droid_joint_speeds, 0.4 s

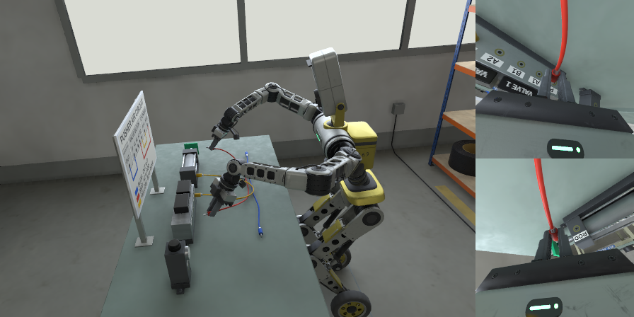R joints 114 33 -114 85 -97 62 -105, 615 -181 88, 55 -3 -84, 30 94 16, 14. L joints 116 57 -115 90 -99 64 -116, 583 354 87, 53 10 -84, -42 89 -16, 14. Torso joints 283. Base. Camera 430 1377 881, 3 -87 -49, -100 0 -7

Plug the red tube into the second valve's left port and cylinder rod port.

[-0.13, 0.24, 0.18, -0.11, 0.32, -0.24, -1.02, 1.00, -0.09, -0.08, 0.13, -0.07, 0.33, -0.23, -0.65, 1.00, 0.000, 0.000, 0.000, 0.000]
